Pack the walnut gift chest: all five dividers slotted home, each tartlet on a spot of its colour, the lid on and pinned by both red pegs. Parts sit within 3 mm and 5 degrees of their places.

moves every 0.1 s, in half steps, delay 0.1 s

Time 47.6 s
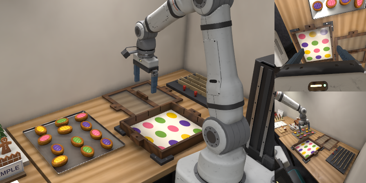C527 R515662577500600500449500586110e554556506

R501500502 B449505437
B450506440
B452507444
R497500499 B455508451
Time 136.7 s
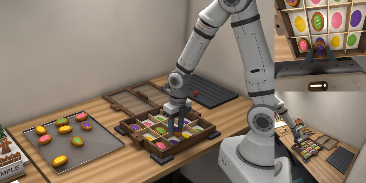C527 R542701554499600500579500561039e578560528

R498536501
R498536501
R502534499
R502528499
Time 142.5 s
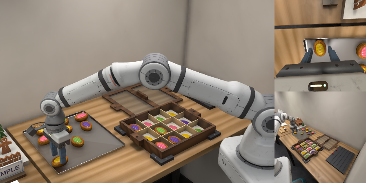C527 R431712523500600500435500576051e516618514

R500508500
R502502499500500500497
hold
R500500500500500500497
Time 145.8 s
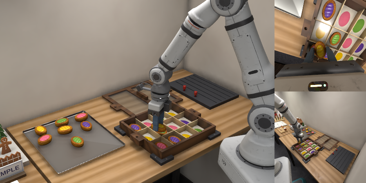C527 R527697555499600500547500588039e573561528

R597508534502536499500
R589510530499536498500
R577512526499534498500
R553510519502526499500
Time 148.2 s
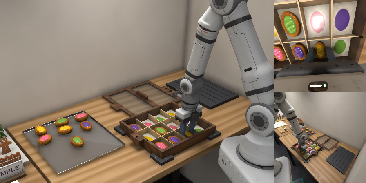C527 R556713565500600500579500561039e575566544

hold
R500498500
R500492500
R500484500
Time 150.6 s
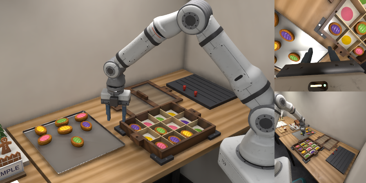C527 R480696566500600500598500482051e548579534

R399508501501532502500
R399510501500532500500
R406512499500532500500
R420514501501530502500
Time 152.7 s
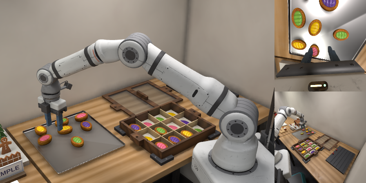C527 R419701559500600500583500444051e499605529

B519500499
R504496501 B510499499
hold
hold
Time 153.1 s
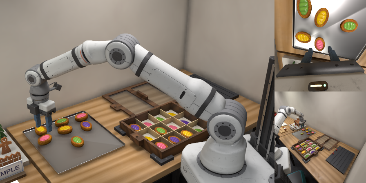C527 R411701557500600500582500443051e491605526

hold
R498524501 B500500500
R497548503
R499556503500502500500
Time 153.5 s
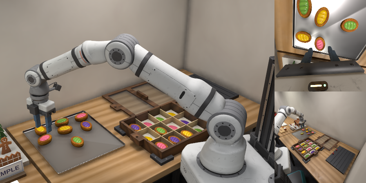C527 R410703557500600500582500443051e490606526

R501550502500502500497
R500540500
R498532501500500500497
R500516500
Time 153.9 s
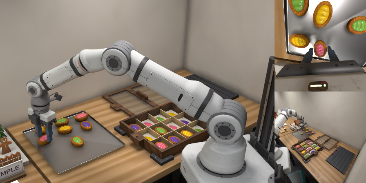C527 R410714557500600500582500443048e487612528

R502504499500500500497
hold
R500500500
R500500500500500500497
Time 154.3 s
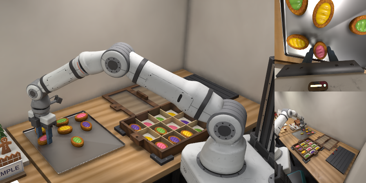C527 R410716557500600500582500443044e487613528

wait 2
R500498500500500500497
R500490500
R500478500
R502464499
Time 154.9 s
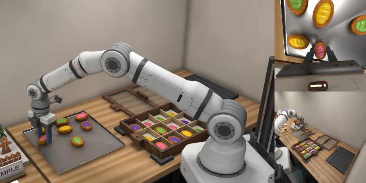C527 R410715557500600500582500443041e487613528

R504454501500498500497
R524450509500490500500
R550452516500482500500
R576458522500474500500
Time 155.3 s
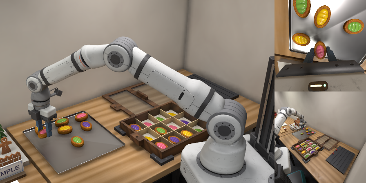C527 R412706558500600500584500445039e490607527

R592470527500470500500
R599480529500468500500
R600486531500468500500
R600488531500468500500
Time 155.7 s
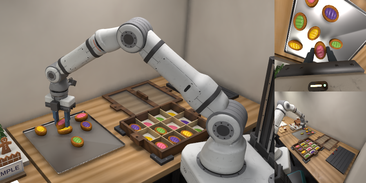C527 R431699563499600500593501465039e502591529

R600492531499468498500
R602494530499468498500
R602496530502466499500
R602496530502466499500
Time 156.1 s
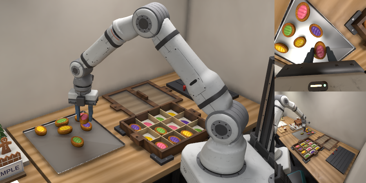C527 R453698570500600500599500488039e514580532

R600498531499468498500
R600500533499468498500
R602502532500468500500
R602502530500468500500
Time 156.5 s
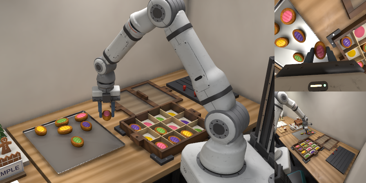C527 R475697576500600500599500514039e526573534

R600504531502468499500
R600506531502466499500
R599508529499466498500
R590512528499468498500
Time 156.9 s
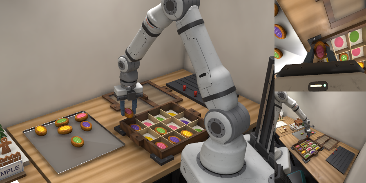C527 R498698583499600501593501538039e537568537

R576514524500468500500
R555512517502474499500
R533508510501482497500
R514504504
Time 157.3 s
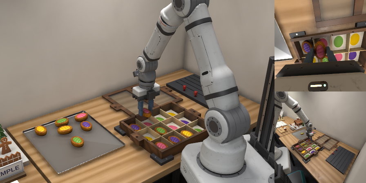C527 R514701587499600500582500557039e544567540

R504502501500498500500
R500500500
hold
R500502500
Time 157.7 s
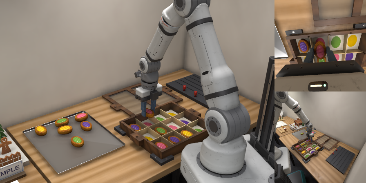C527 R516702588499600501579500561039e545567541

R500514500
R500528500500498500500
R498538501
R500540500
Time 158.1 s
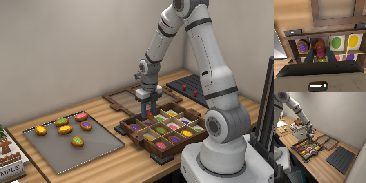C527 R516705588500600501579500561039e544569543

R500536500
R500530500
R500522500
R500514500
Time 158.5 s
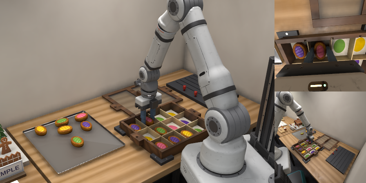C527 R516713588500600501579500561039e541573548

R500508500
hold
hold
hold
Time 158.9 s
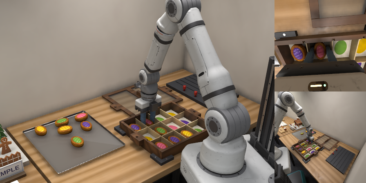C527 R516715588500600501579500561039e540574549

R501498497
R501500497500500500507
R501500497
hold
hold
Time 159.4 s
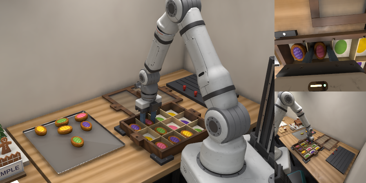C527 R516715588500600501579500561046e540574549

R500498500
R500492500
R500484500
R500476500
R500470500
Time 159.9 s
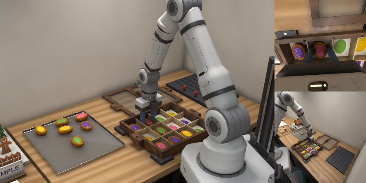C527 R516713588500600501579500561046e541573548

R500464500
R496460499
R473462497
R444470492500500500505
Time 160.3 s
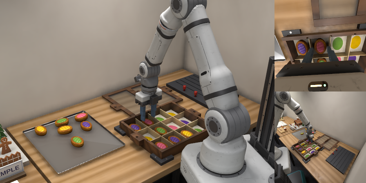C527 R516705588499600501579500561046e543569543

R415478487
R398486487500502500500
R392492487
R391496485
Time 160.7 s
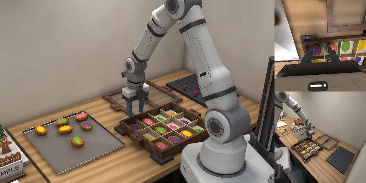C527 R499700586500600501579500561051e537570539

R391496485
R391498485
R391500485
R391502485
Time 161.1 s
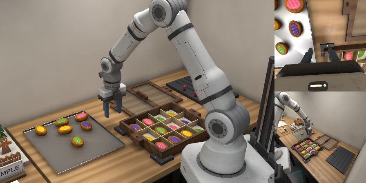C527 R475700583500600501580500561051e525575538

R394502486500502500500
R394504486
R391504485
R391506485
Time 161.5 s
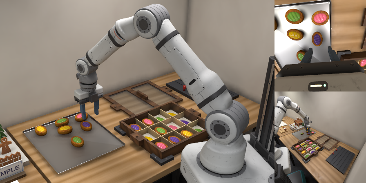C527 R452700580500600501580499560051e512585537

R394508486
R394508486498500501500
R394510486
R394512486
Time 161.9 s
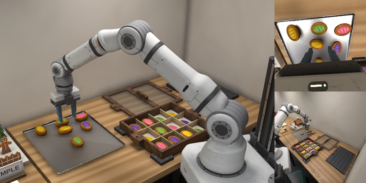C527 R428702577501600500580499560051e499599536

R402514487501502502500
R418514490
R442512493
R465508497
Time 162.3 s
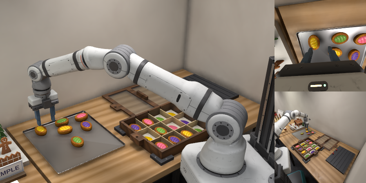C527 R407705574501600500581499559051e487621536

R485502499
hold
hold
hold
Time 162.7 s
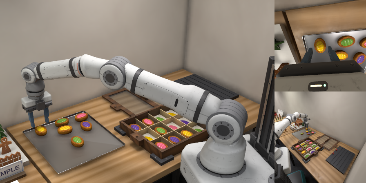C527 R402706574500600500581500559051e485629535

R500514500500498500500
R498526501500496500500
R498530501
R498526501500498500497
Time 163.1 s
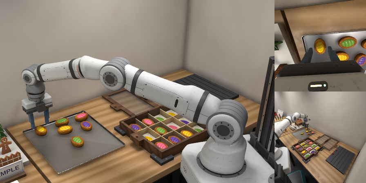C527 R402709574500600500580500560051e484630535

R500520500
R500516500
R500508500500500500497
hold
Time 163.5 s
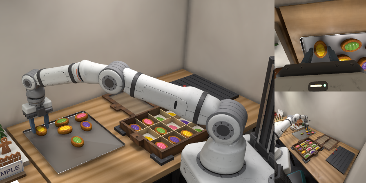C527 R402714574500600500579500561048e484633536

R500500500500500500497
hold
hold
R502500499500500500497
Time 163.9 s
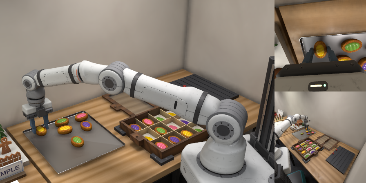C527 R402714574500600500579500561044e484634536

hold
R500498500
R500490500500500500497
R500478500
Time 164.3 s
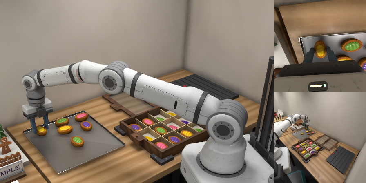C527 R402714574500600500579500561042e484633536

R500462500
R504454501
R527452499500500500497
R554452496
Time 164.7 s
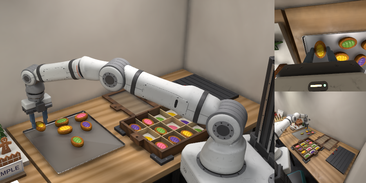C527 R402707574500600500579500561040e485629535

R581460491
R600472488
R608480488500500500500
R610486487
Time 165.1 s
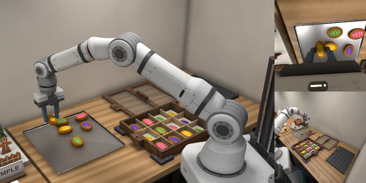C527 R418699572500600500579500561039e495603534

R610490487
R611494489
R610496487
R610496487
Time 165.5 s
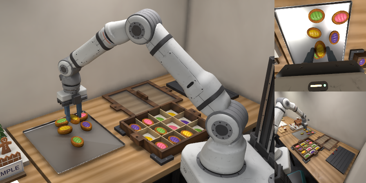C527 R442696569499600501579500561039e509584531

R608498488
R609500490
R608500488
R608502488
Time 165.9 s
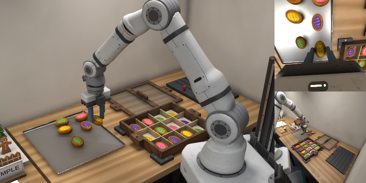C527 R466696566499600500579500561039e522573529

R608504488
R608506488500500500500
R608506488
R606508488
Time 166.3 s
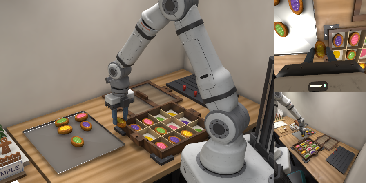C527 R490697563499600500579500561039e535565526

R596512490
R582512493
R557512495
R533510497
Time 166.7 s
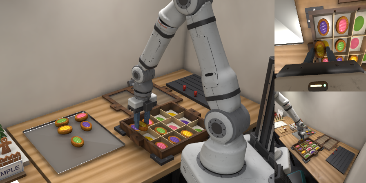C527 R511699561499600500579501561039e544561525

R514506497
hold
hold
hold
